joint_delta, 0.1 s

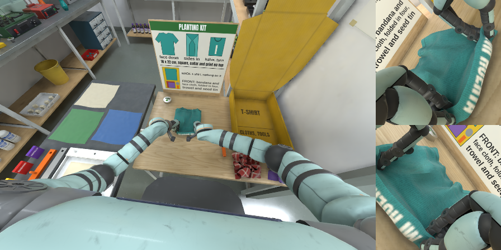R joints 44 17 -73 74 24 -62 87, 472 6 803, 6 2 -100, 97 25 7, 2, tips 14 28 105, 19 42 105, 4 43 106. L joints 17 20 -31 85 34 -55 23, 469 127 803, 6 -3 -100, -90 43 -6, 2, tips 14 -30 106, 20 -43 106, 3 -47 105. Torso joints 362. Base. Head 7 55. Camera 76 9 1480, 54 7 -84, 12 -99 0

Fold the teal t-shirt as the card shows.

R505509510524517479496498t500519493i498490496m500494497 L502504506522510474510498t501480493i497512495m501505499
